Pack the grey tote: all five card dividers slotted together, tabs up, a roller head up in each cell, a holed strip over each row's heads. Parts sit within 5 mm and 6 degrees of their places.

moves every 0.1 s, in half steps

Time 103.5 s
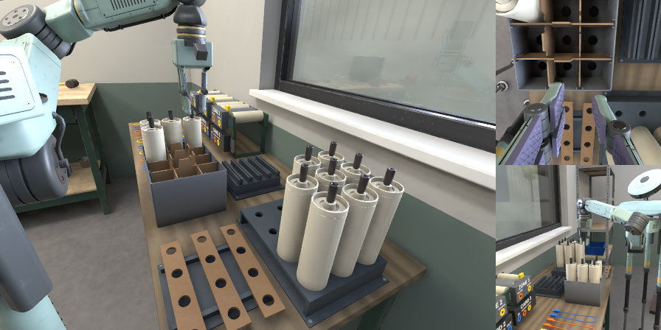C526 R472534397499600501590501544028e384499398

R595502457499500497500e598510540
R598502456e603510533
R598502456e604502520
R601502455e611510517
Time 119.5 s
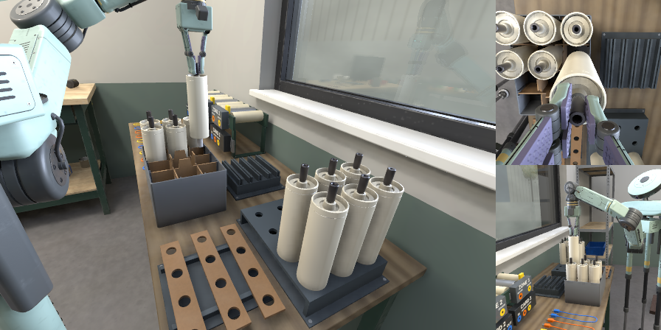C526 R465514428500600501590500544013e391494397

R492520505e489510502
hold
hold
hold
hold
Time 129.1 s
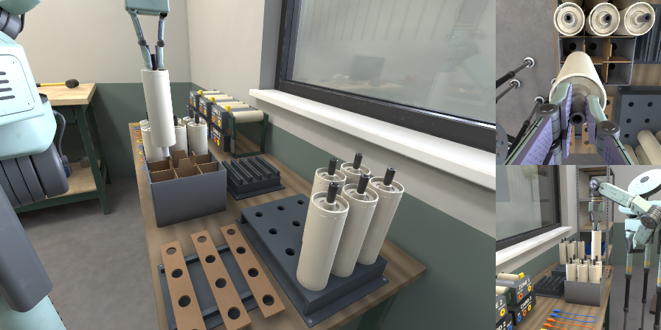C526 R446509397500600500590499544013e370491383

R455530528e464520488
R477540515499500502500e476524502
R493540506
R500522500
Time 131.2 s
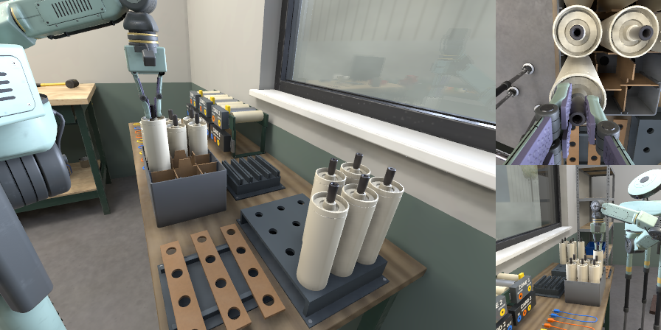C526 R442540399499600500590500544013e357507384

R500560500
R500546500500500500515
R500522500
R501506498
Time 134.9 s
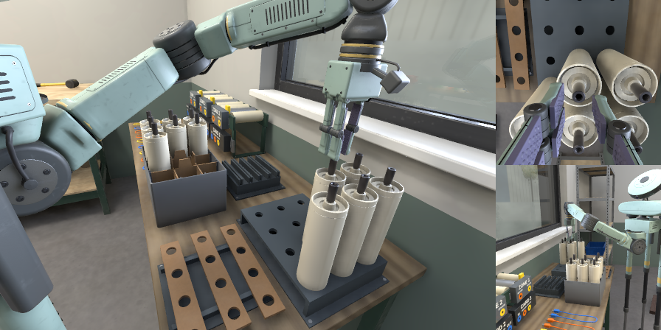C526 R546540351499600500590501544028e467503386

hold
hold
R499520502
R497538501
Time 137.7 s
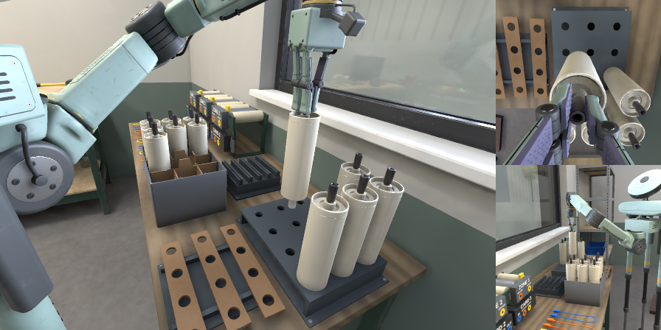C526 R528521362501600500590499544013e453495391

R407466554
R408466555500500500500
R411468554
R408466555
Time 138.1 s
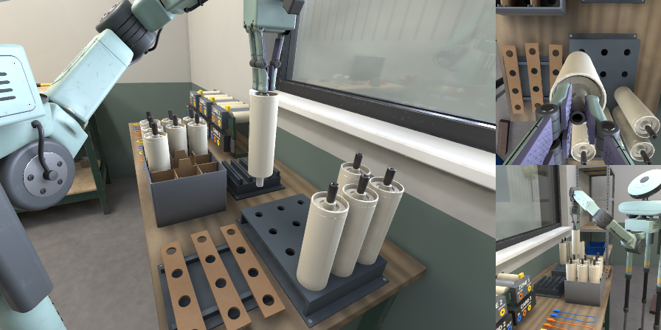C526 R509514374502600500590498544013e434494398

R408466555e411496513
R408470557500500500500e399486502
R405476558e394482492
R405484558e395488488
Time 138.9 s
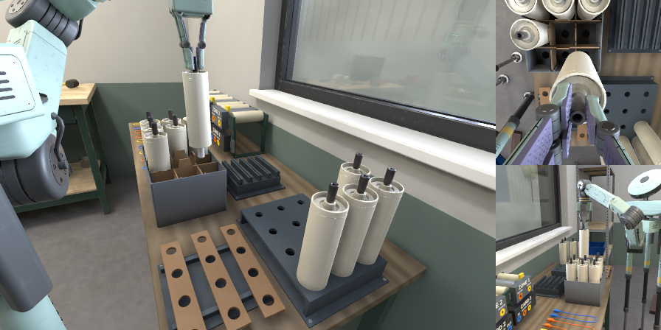C526 R471508397502600500590498544013e391492396

R416500552e423502466
R435514542e443510481
R456528530499500504500e463518497
R484538515
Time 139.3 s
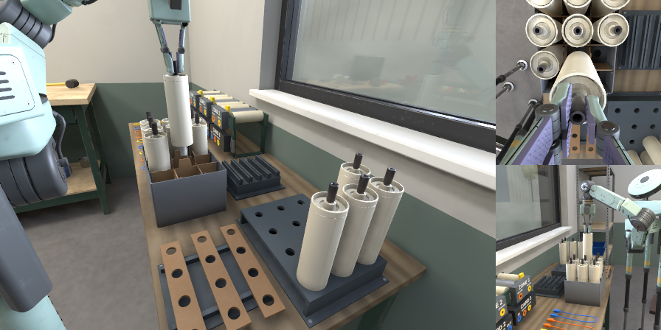C526 R456513406501600500590499544013e378494392

R498538506500500504500
R502524501
hold
hold
hold
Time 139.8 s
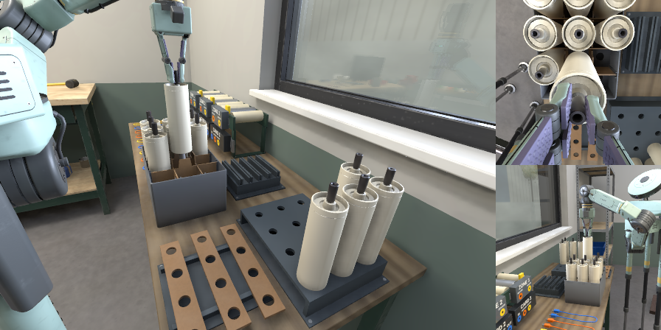C526 R456517407499600501590500544013e377497393

R503508499
R501518496
R501522498
R501522498
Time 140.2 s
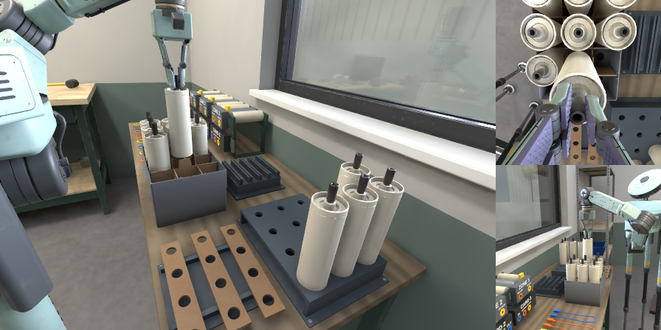C526 R457521406499600501590500544013e376498393

R501524498
R498524499
R498524499
R500524500
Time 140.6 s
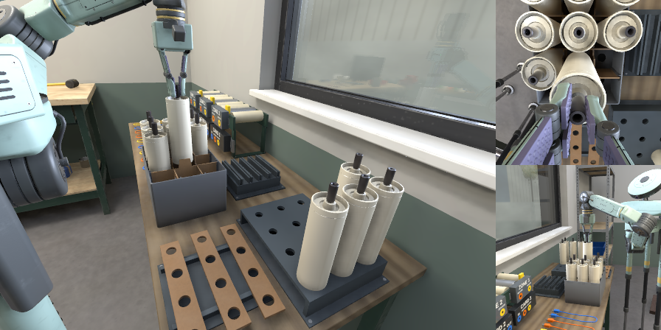C526 R457526406499600501590500544013e375501394

R502524501
R500524500
R498536499
R500550500
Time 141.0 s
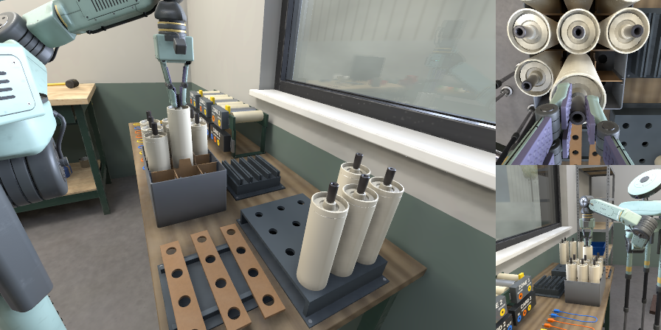C526 R457533406499600501590500544013e373504395

R500560500
R500566500e485526505
R498558499e488522504
R501546498500500500515e492518503
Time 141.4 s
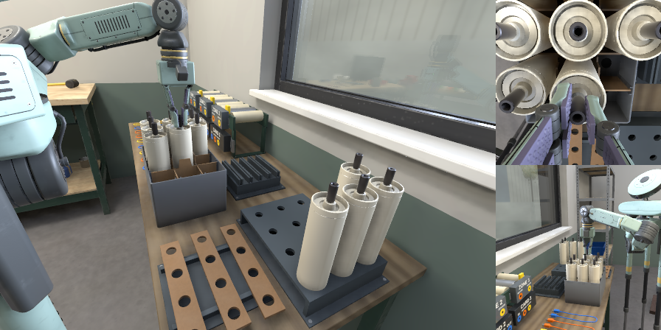C526 R457547406499600501590500544013e370510397

R501524498
hold
hold
hold
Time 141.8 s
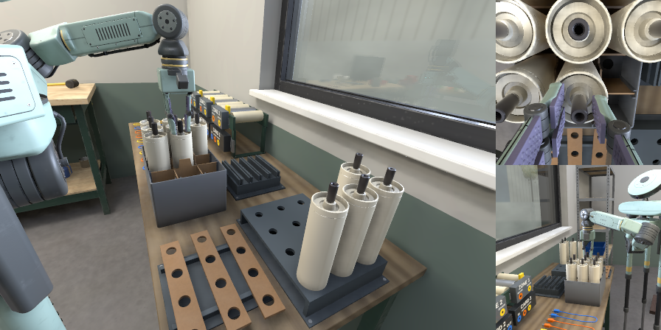C526 R457550406500600501590500544028e370511397

hold
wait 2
R500478500
R502454501
R508434497
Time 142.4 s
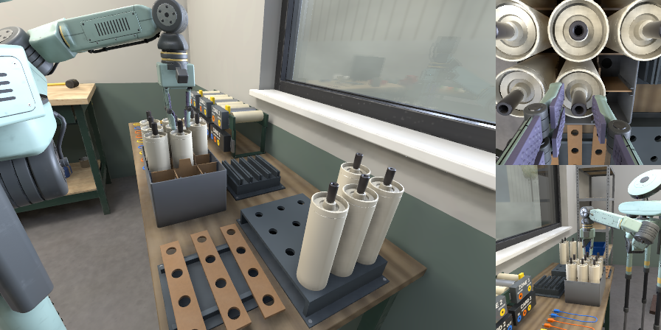C526 R457545406499600501590500544028e371509396

R518428492
R544446480
R570472469
R590490461e583476525
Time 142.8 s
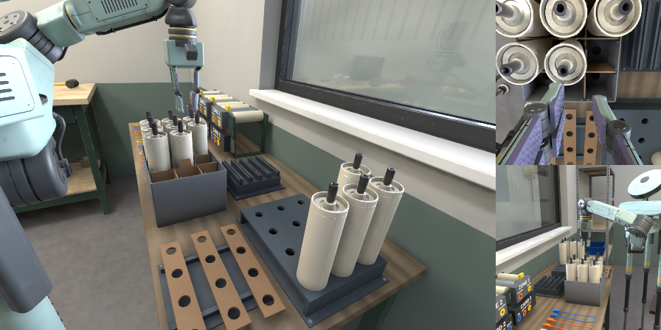C526 R463534403500600501590500544028e381501397

R595498459e592494533
R603502456e602496530
R600502457e604506529
R603502456e608504520
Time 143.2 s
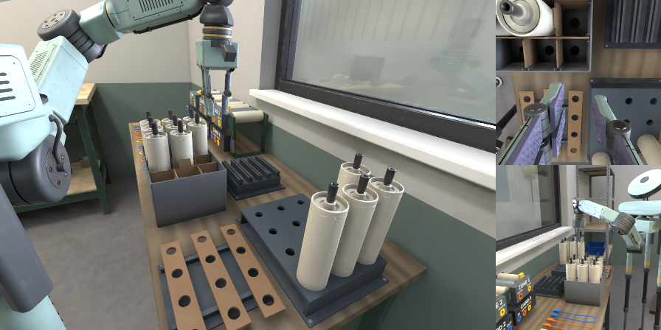C526 R487534393499600501590501544028e402500404

R600504457e602498507
R598502456e607510506
R598500456499500497500e607512500
R600502457
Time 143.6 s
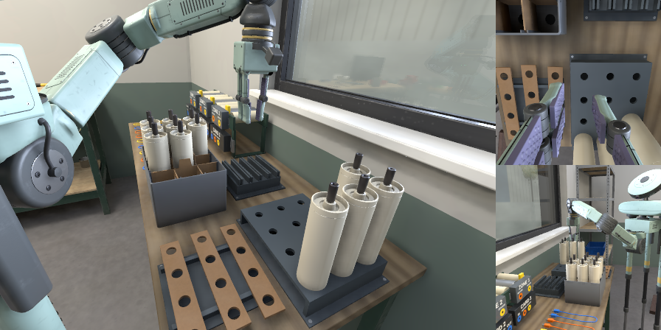C526 R509534383499600500590501544028e426501405

R600502457
R601502455
R599502459
R599502459
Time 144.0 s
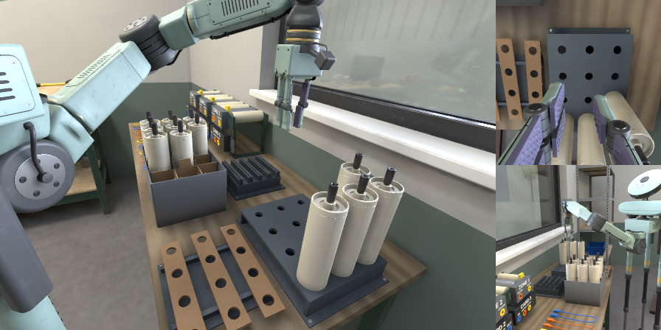C526 R530535374499600500590501544028e448500397

R602502457
R600502457
R597502458
R589504463
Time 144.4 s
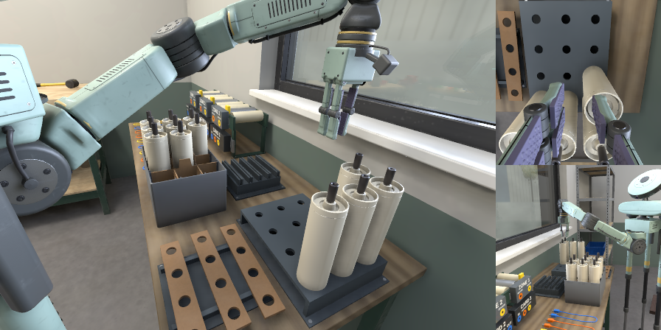C526 R551535364499600500590501544028e469502384

R573510472
R545522483
R522530493
R508522501
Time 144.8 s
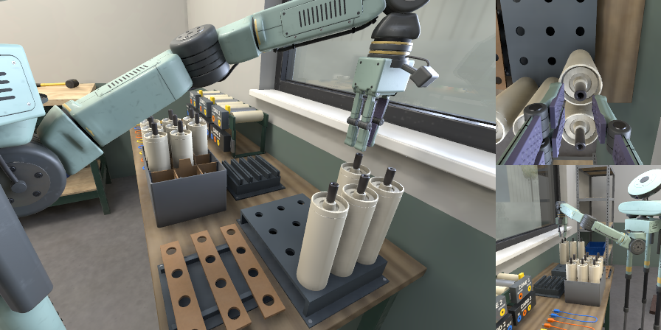C526 R562539359499600500590501544028e478505376

hold
R499500502
hold
R499504502
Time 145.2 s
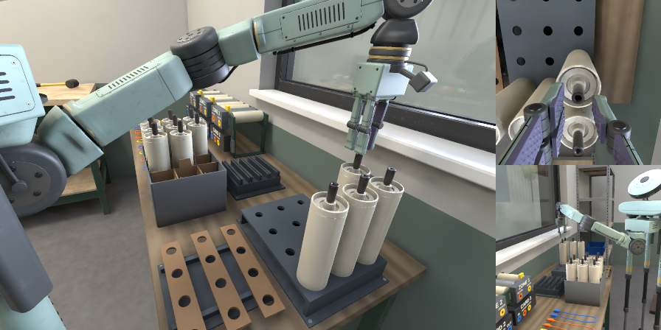C526 R562540359500600500590500544028e478506377

R500520500
R498538499
R500546500
R499542502
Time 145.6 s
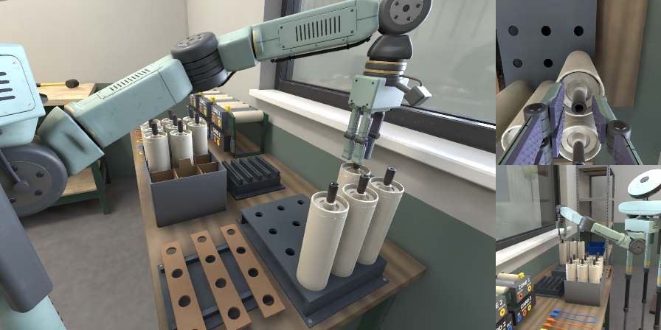C526 R562547359500600500590500544028e478508380

R500524500
hold
hold
R500500500498500499472
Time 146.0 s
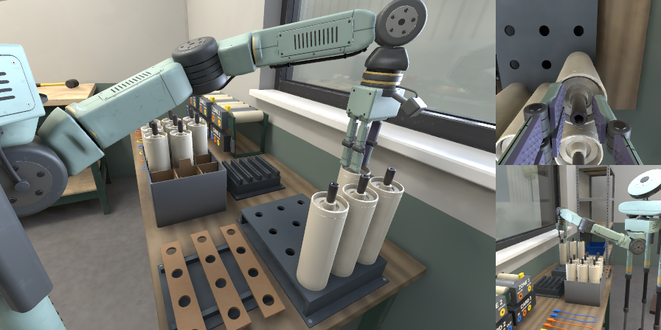C526 R562550359500600500590500544028e477510381

hold
hold
hold
hold
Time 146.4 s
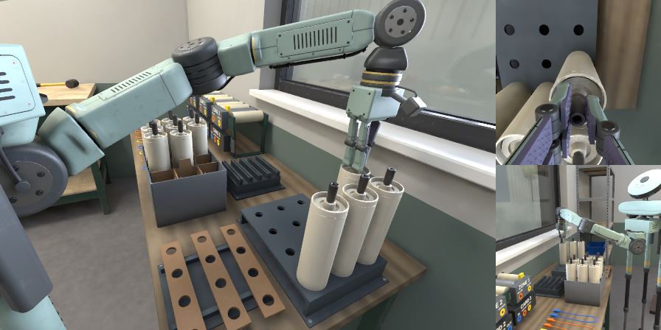C526 R562550359500600500590500544013e477510381

hold
hold
hold
hold
hold
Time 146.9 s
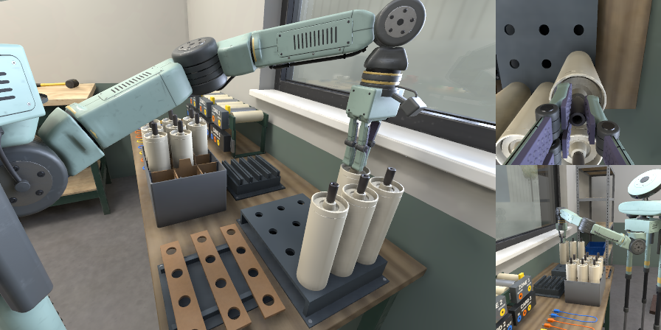C526 R562550359500600500590500544013e477510381

R500480500
R500456500
R498424499
R492406503
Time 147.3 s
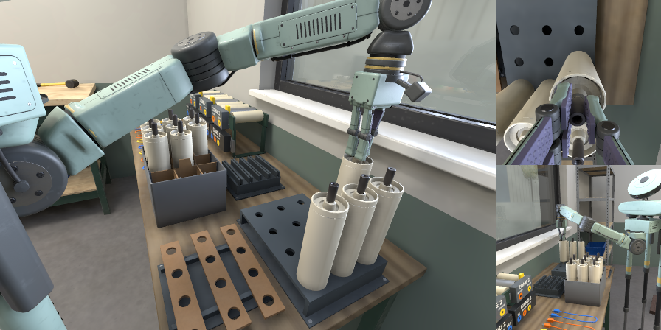C526 R562541359500600499590501544013e478506378

R475410516
R453426527
R430446542
R416464552502500501500
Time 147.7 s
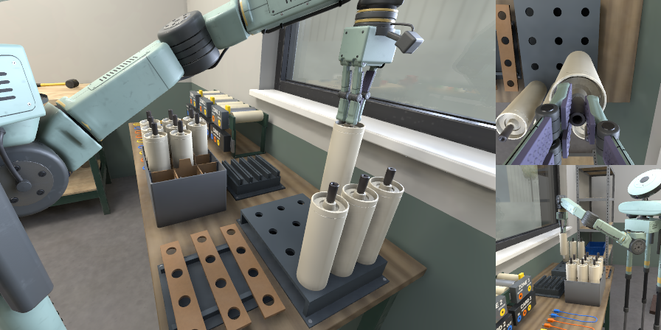C526 R553526365500600500590500544013e470499380

R414474553
R411476554
R409476553
R409476553
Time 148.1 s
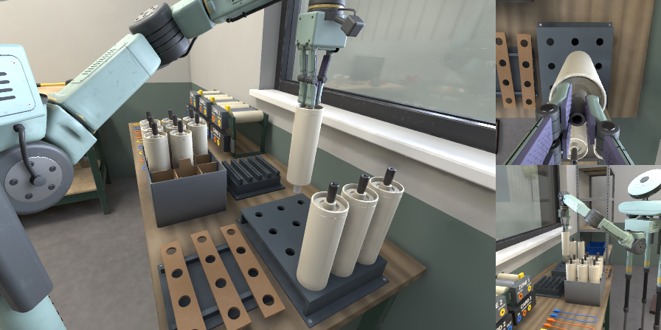C526 R534521376500600500590499544013e453496391

R411476554
R412476552
R412476552
R410476556
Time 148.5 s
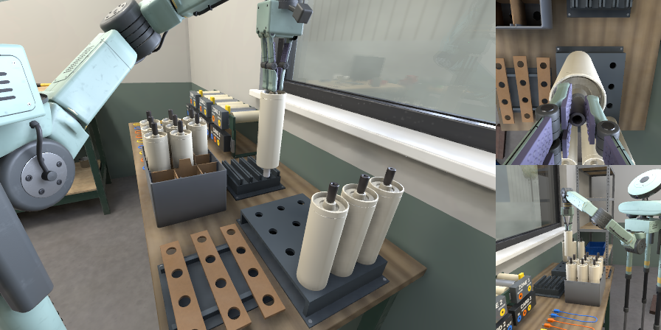C526 R518516386500600500590499544013e435494398

R411480554e418494512
R411484554499500502500e415490504
R408488555e414492501
R409492553e415496498
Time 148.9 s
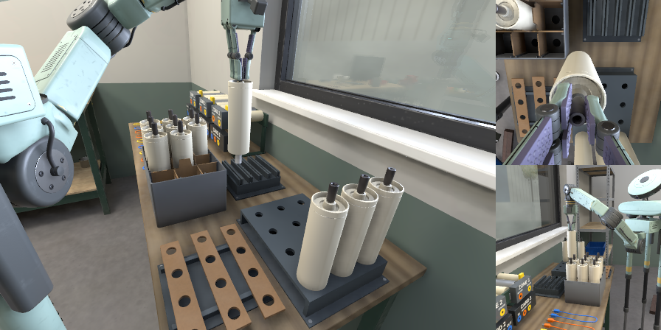C526 R496512399500600500590500544013e416493400

R409498553e417498494
R412498552e423500490
R422502547e431502491
R436506540e443506491
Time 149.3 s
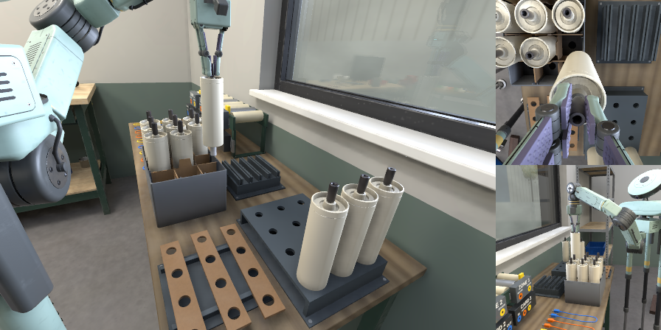C526 R477513411500600500590500544013e398494399

R459518523
R481526512
R494518504
hold
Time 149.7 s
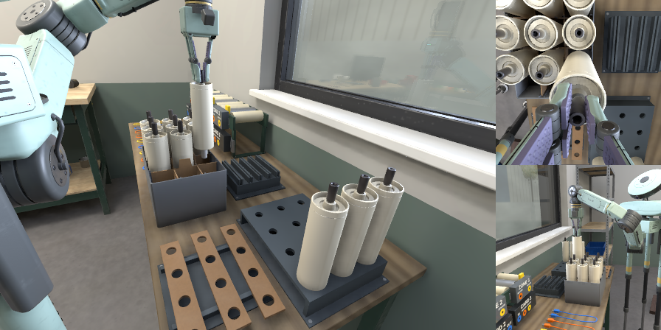C526 R471517414499600500590500544013e392496399

hold
hold
hold
R501508498
R501518496
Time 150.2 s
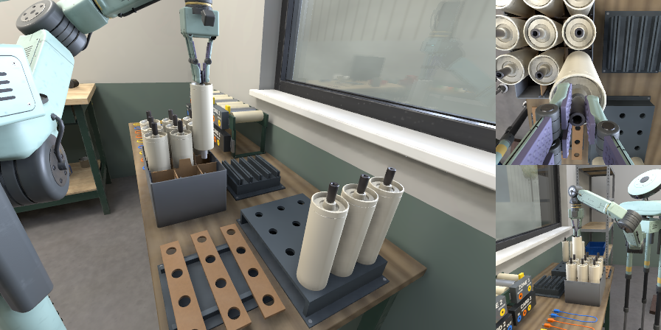C526 R472518414500600500590500544013e392497399

R501524498
R500524500
R500524500
R500524500
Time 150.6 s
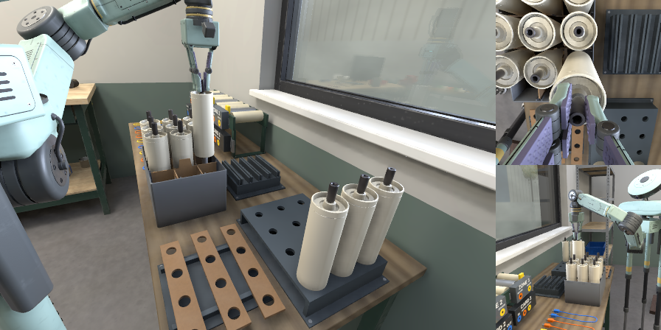C526 R472524414500600500590500544013e391499400

R498524499
R498524499
R501524498
R500524500
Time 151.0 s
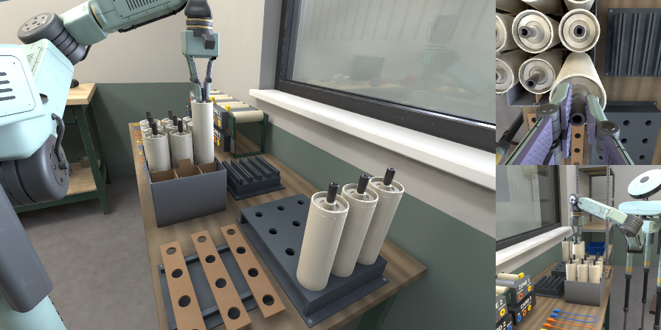C526 R472529414500600500590500544013e389502401

R500536500
R500550500
R500560500
R500566500
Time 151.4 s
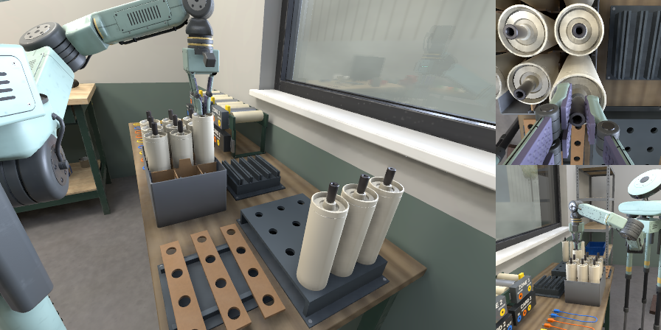C526 R472540414500600501590500544013e387507403

R498560499
R500546500500500500515
R501524498
hold
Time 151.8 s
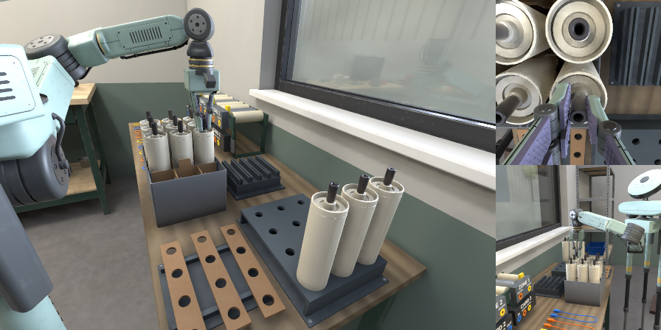C526 R472550414500600501590500544015e385512405

hold
hold
hold
hold
hold
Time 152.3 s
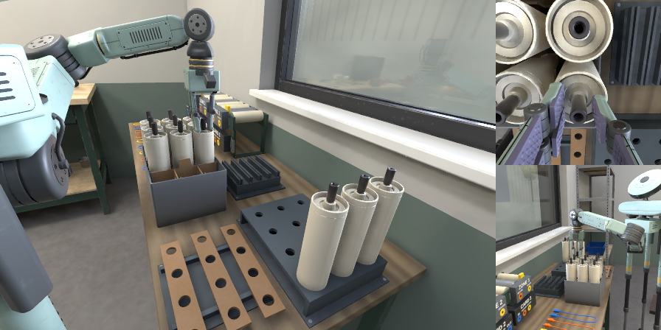C526 R472550414500600500590500544028e385512405

R500480500
R500458500
R504436495
R509430486
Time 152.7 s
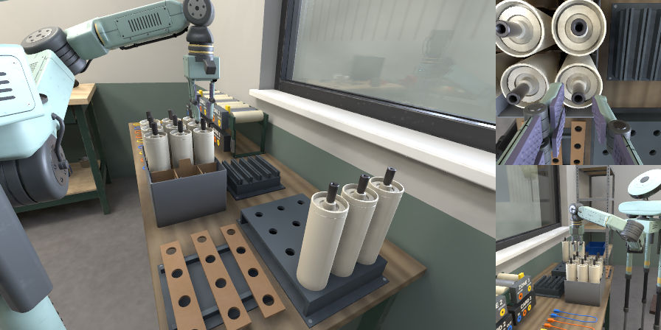C526 R472540413500600500590500544028e387508404

R525444467e528460489
R541468447e537464493
R554486431e546470496
R562496421e559488508
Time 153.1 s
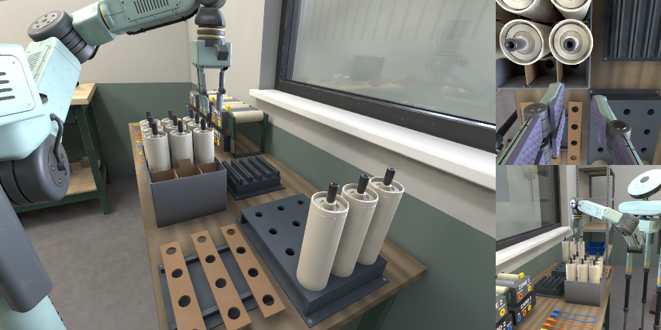C526 R482534401499600501590500544028e394501402

R564502417e569502516
R564502415e571496510
R564502415e578498508
R564502417e583504508
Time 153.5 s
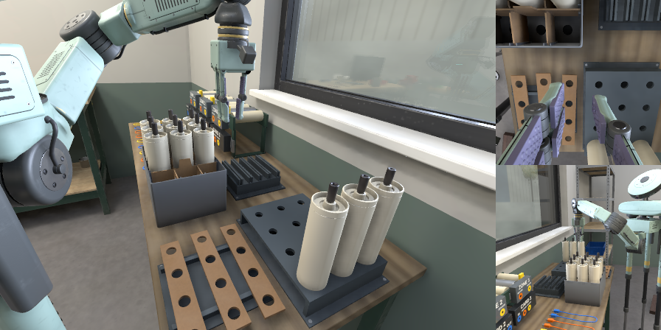C526 R495534382499600501590500544028e410500404

R565502418e585502500
R565502418e591508498
R564500417e592504490
R564502417e586498481
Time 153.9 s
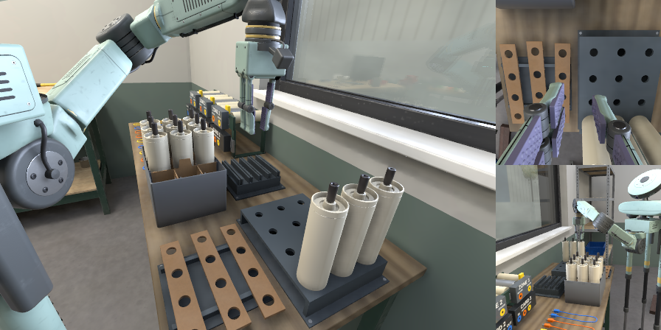C526 R509534365499600501590501544028e430500403

R563502419e591508479
R564502417e594508474
R565502418e585496462
R565500418499498497500e580492453
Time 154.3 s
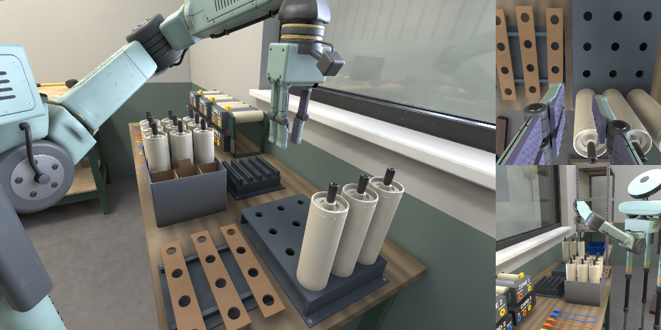C526 R523535347499600500590501544028e450500396

R564500417e590514455
R562502421e586518454
R555508429
R543512444
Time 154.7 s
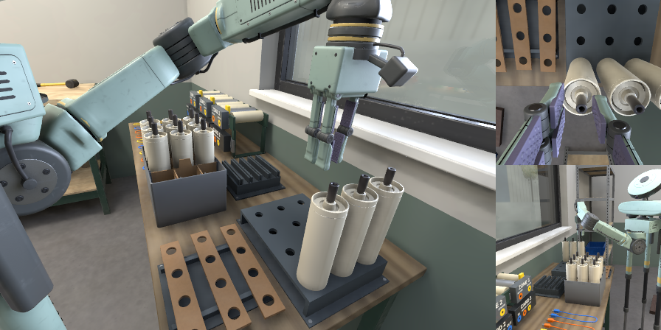C526 R534535332499600500590501544028e468502386

R525520467
R515528484
R503520497
R500506500
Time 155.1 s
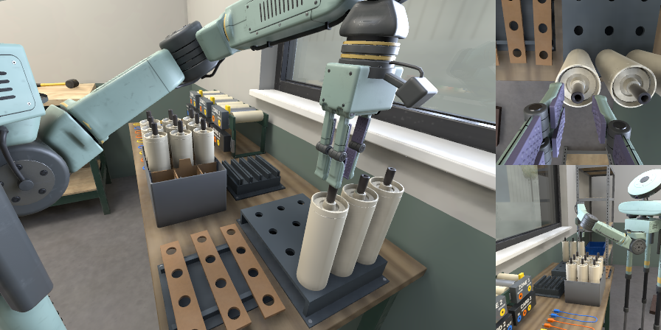C526 R538540327500600500590500544028e472504383

hold
hold
R499522502
R497542501
R499546502
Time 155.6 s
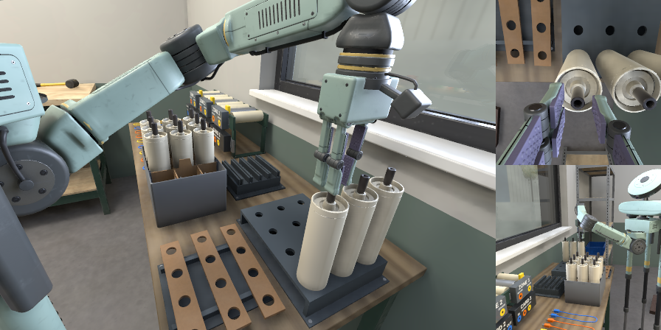C526 R538544327500600500590500544028e472505384

R500540500
R499526497
R500508500
hold
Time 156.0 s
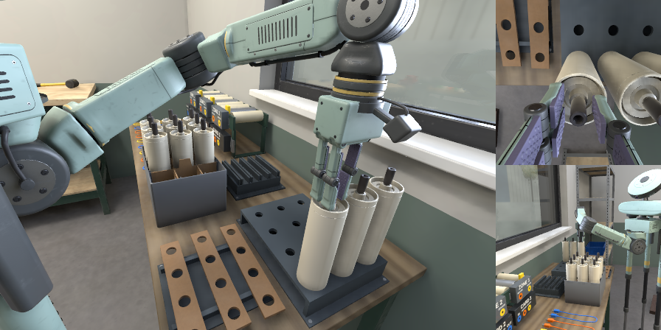C526 R538550327500600500590500544028e472508386

R500498500500500500472
hold
R500500500
hold
